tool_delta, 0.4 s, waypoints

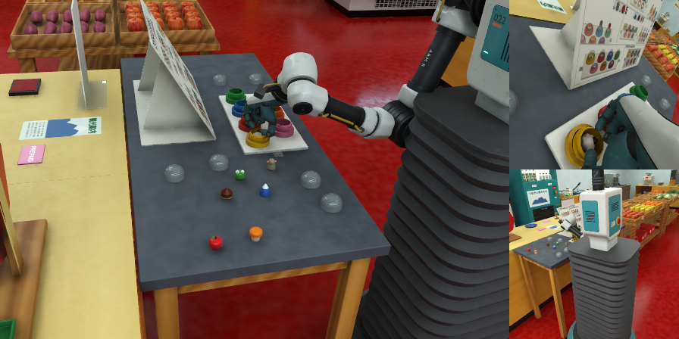R 41 606 1104, 0 100 0, -66 0 75, 16, tips 17 25 106, 17 69 108, 6 43 74, -10 41 65, -22 39 59. Base. Camera 1463, 3 55 84, 100 -5 0

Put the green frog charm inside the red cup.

R505497484500500478504t500497500i500503499m500500500r500499501l500500500 B500500500
